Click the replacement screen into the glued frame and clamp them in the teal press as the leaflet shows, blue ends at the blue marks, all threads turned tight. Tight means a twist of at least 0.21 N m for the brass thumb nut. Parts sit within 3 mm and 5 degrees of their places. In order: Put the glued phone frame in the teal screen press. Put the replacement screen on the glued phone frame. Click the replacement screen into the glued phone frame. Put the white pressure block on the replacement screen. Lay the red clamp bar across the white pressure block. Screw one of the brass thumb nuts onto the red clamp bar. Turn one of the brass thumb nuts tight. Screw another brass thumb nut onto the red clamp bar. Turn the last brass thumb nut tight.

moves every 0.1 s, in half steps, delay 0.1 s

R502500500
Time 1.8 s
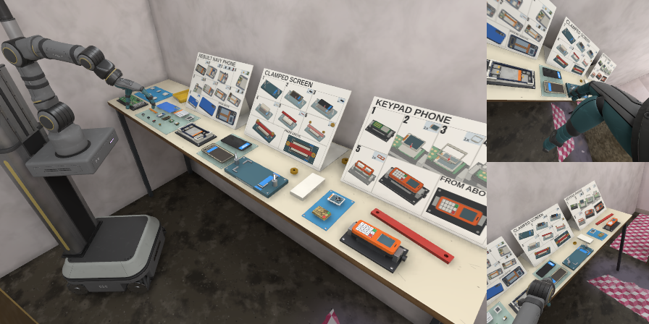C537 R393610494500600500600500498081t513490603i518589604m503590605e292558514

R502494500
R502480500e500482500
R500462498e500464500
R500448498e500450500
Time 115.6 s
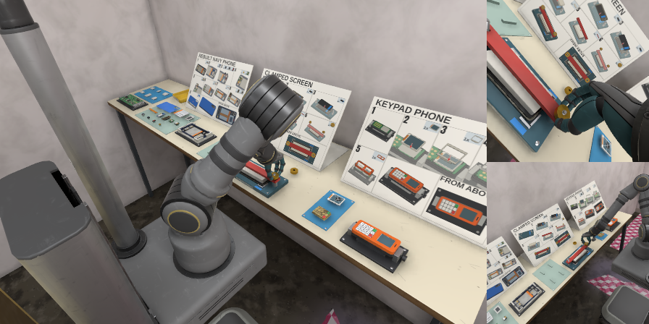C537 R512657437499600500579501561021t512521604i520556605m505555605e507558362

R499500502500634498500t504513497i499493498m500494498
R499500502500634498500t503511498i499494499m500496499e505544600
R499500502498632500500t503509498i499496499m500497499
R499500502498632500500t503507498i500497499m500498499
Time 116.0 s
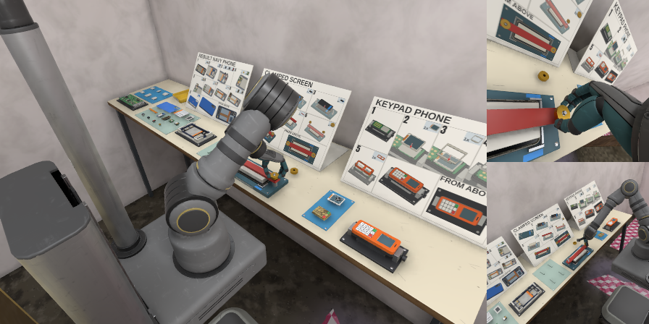C537 R512657437499600501598501480022t512521604i520556606m505555605e509565379

R499500502498632500500t503505499i500498499m500498499
R500500502498634499500t503504499e506558556
R500500502498634499500t503508499i499495499m500496499
R502500500498632500500t504512497i499493498m500493498
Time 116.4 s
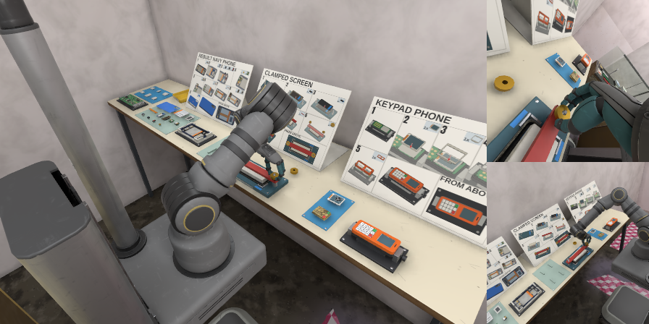C537 R512657437500600500549500413023t512521604i520556605m505557605e509575390

R502500500500632500500t504516496i499491498m500492497
R502500500500632500500t504514496
R502500500500634500500t504513497i499492498m500493498e532532480
R502500500500622500500t505512497i498493498m500494498
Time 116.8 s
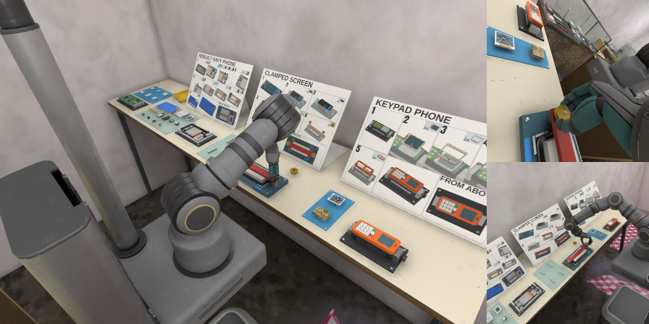C537 R512657437500600500468500405022t510522604i521555605m506556605e513581390

R502500500500598500500t507510498i498495499m499495499
R501500498498566500500t509508499i498496499
R498500500500534502500t505506499i499498499m499495498
Rt503506499m500495498
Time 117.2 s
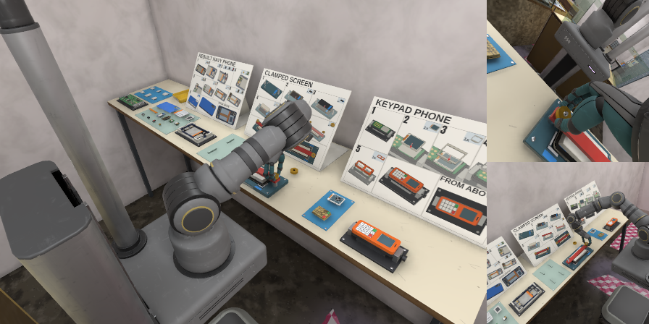C537 R512657436500600499428500431023t513521604i520554605m505558606e517582385

Rt503505499i500499500
Rt503507499i499498500m500493498
R499500502t503510498i499496499m499492497
Rt502505499i499498499m499496499
R499500502500498500500t500499500i500500499m500501500
Ri500501500
R499500502500500500500t500498500i500502500m500502500
